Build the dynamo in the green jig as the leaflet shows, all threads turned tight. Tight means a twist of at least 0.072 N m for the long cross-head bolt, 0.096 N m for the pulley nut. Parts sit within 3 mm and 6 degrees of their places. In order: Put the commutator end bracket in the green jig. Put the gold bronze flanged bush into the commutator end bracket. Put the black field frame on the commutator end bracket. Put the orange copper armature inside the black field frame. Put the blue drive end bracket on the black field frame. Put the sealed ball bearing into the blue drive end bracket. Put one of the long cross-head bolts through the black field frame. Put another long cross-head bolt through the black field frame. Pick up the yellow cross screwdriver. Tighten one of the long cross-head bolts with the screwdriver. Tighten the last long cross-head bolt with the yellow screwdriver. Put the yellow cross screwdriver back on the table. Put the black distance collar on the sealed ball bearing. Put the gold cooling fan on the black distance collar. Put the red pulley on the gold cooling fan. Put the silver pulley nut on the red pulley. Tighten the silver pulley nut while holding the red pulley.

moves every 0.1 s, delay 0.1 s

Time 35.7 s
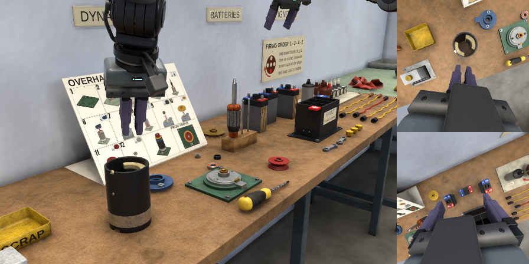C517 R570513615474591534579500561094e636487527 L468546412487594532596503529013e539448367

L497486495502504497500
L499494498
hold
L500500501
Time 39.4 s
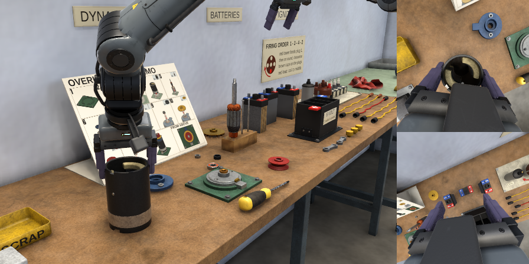C517 R570513614474591534579500561094e636487527 L461577431491594534597500526088e524466390

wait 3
L501491502501499500500
L503481505501497500500
L509471513501490500500
L517462519501483501500
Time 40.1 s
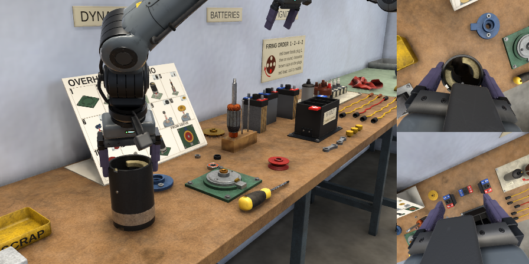C517 R570513615474591534579500561094e636487527 L464575432491594534596499528088e526466388

L528467526501478501500
L532475529501475500500
L531479531502474500500e551513509
L531480531502473501500e552512514
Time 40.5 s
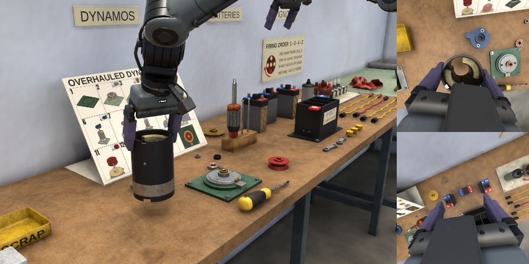C517 R570513615474591534579500561094e636487527 L475564442480594528582500557088e545467383

L533484531501473501500e548509515
L535486532502473500500e541506516
L535488532502473500500
L535491532502473500500e514504512
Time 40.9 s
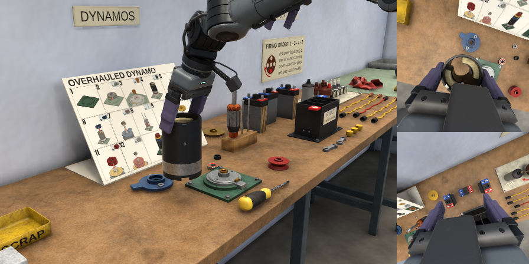C517 R570513615474591534579500561094e636487527 L489559456470594517552501585088e566472390

L536493532502474500500
L534494531501475500500
L532502527501478500500
L528510524501481500500
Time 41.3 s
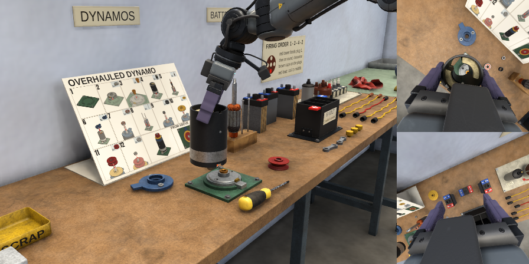C517 R570513615474591534579500561094e636487527 L506557471465594502509501600088e566477400

L519514515501487500500
L508512508501495500500
L500508501500499500500
L499503499
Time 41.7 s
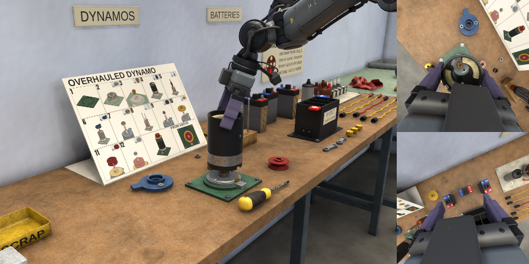C517 R570513615474591534579500561094e636487527 L513565476465594498492499600088e569480408

L499499501
hold
hold
hold
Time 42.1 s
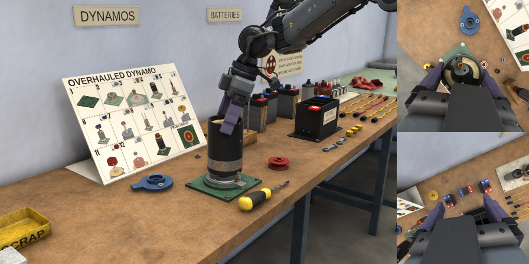C517 R570513615474591534579500561094e636487527 L513567476465594498493500600088e569480408

hold
hold
L498495500
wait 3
L500501500
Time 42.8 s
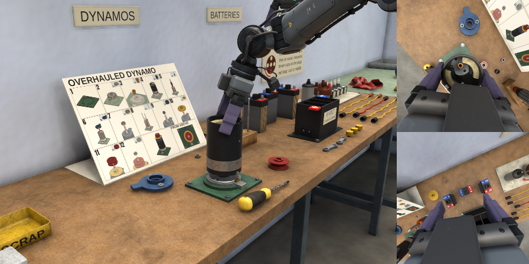C517 R570513615474591534579500561094e636487527 L512567476465594498493500600088e568480408

L499507499500499500500
L499507499
L499503500
L499501501
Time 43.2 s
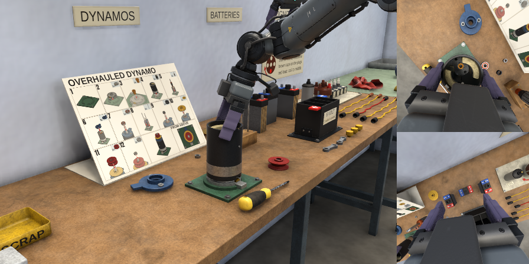C517 R570513615474591534579500561094e636487527 L512571476466594497492500600088e569481410

L500500501
hold
hold
L500495501500500500500
hold
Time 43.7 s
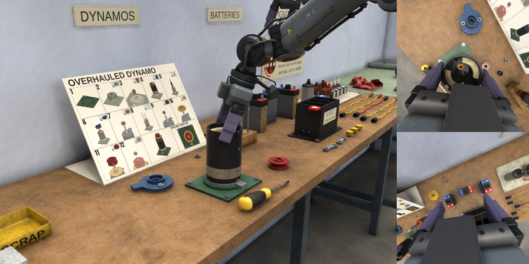C517 R570513615474591534579500561094e636487527 L512572476465594497492500600088e569481411

hold
hold
L500495500
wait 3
L499500500500500500510
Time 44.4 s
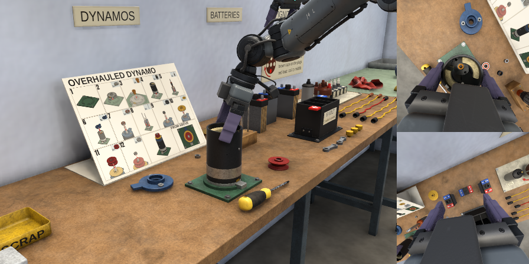C517 R570513615474591534579500561094e636487527 L512572476465594497492500600088e569481411

hold
hold
hold
L500500500
hold
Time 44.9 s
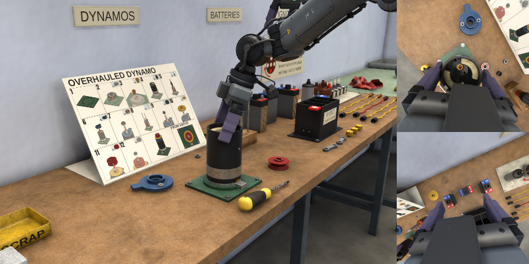C517 R570513615474591534579500561094e636487527 L512572476465594497492500600094e569481411

L501499499
L500493499
L500485499
L500477499
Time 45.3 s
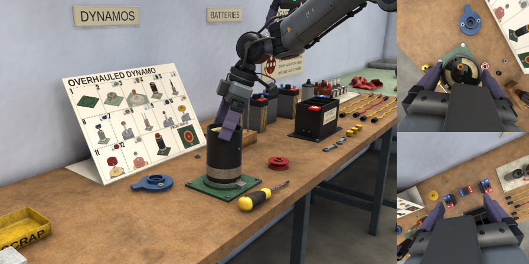C517 R570513615474591534579500561094e636487527 L512568476465594497492500600094e569481410

L500473499
L500477500
L500484500
L500490500
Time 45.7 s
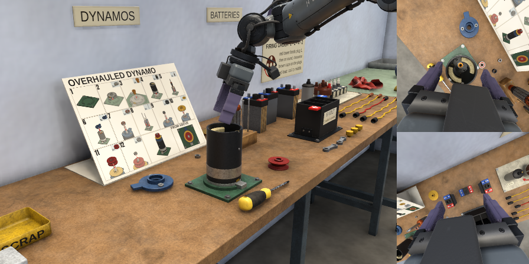C517 R570513615474591534579500561094e636487527 L512558476466594497492500600094e567480407

L500494500
hold
hold
hold
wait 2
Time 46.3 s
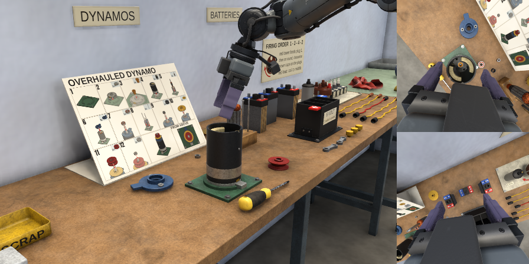C517 R570513615474591534579500561094e636487527 L512557476465594497492500600094e566480406

L501500500
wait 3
L500500502501501500500
L503501512502503499500e496502502
L508503528503506496500e491505510
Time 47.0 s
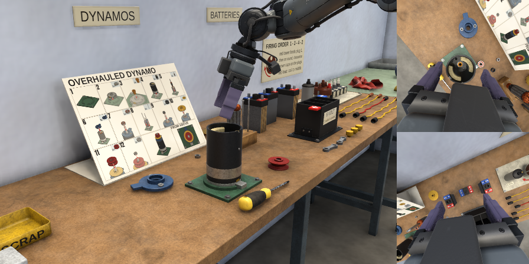C517 R570513615474591534579500561094e636487527 L513557477466594498493499600094e566480406

L512504545504509494500e489508518
L518504558504513493500e487509525
L525503566503517492500e483509530
L529500568502519492500e481509533
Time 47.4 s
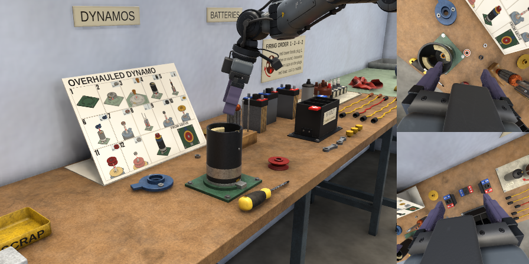C517 R570513615474591534579500561094e636487527 L519559498475596508509494599094e561483413

L530497564501521493500e481508534
L530494556499522494500e482505534
L527493546497520496500e483502534
L522493536495518498500e484501532
